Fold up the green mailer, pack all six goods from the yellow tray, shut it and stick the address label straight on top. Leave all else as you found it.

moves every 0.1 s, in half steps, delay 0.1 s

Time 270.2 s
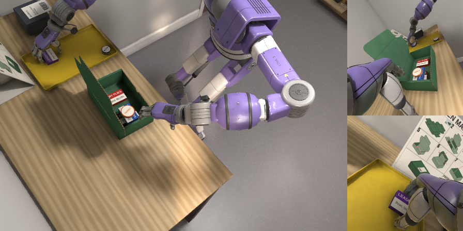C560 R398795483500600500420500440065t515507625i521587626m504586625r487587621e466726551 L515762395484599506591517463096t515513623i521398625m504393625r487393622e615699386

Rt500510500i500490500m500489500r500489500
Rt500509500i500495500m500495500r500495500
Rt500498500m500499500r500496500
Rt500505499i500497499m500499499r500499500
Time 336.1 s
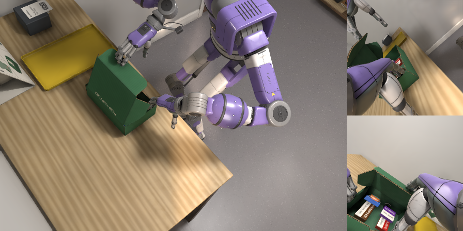C560 R489746449473593475432463436096t515487623i521607624m505608625r488606622e464697527 L521778409482597485569501427096t515512623i521394624m504394625r487393621e616742397

R480538480476500526500m499497500 Li501502500
R480526480484500518500 Li501503501
Ri500499500 Li500507502
Rm500497501 Li500509503
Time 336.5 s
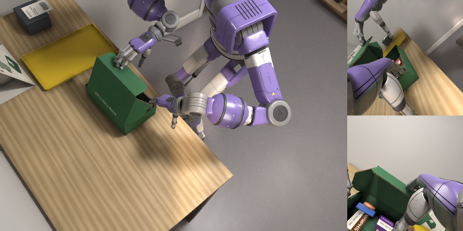C560 R487753446457581460441442445096t515487623i521606624m504608625r488606622e465704522 L521778409482597485569501427096t515512623i522395623m504394626r487393621e616742398

R494506498 Li500509503
Li499510503
Ri500498501m500497502
Li500510502m501500499
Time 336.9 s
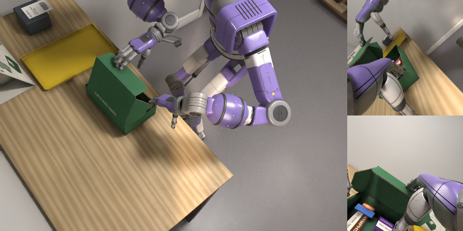C560 R486753446457581459441441445096t515487623i521606624m504607625r488606622e465705522 L521778409482597485569502427096t515512623i521397625m504394626r487393621e616742398

Rm500496502 Li500510502
Li500511502m500500499
hold
hold
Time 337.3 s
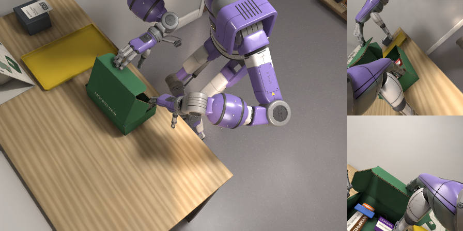C560 R486753446457580459441441445096t515487623i521605624m504607626r488606622e465705522 L520778409482597486568502427096t515512623i521397625m505394625r487393621e616742398

Li501511503
Rm499496500
hold
Li501510502
